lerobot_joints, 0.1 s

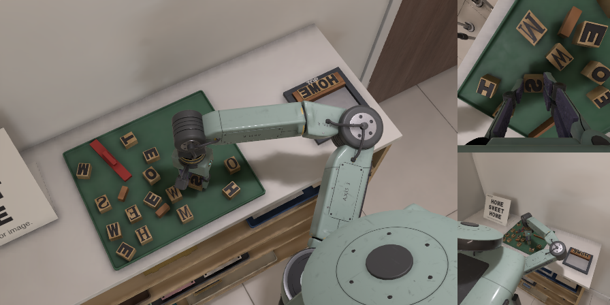R joints 61 108 -76 120 -67 93 -62, 621 17 40, 0 0 -100, 84 54 0, 35. Torso joints 567. Base. Camera 147 267 1226, 36 -27 -89, -61 -79 -1
{"j1.pos": 61.2, "j2.pos": 107.7, "j3.pos": -75.8, "j4.pos": 119.5, "j5.pos": -67.4, "j6.pos": 93.1, "j7.pos": -61.8, "grip.pos": 29, "t1.pos": 567.2, "forward.pos": 0.0, "left.pos": 0.0, "turn_left.pos": 0.0}

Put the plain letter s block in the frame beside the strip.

{"j1.pos": 61.2, "j2.pos": 108.6, "j3.pos": -74.2, "j4.pos": 118.4, "j5.pos": -65.9, "j6.pos": 94.4, "j7.pos": -62.1, "grip.pos": 0, "t1.pos": 567.3, "forward.pos": -0.2, "left.pos": -0.1, "turn_left.pos": 0.0}
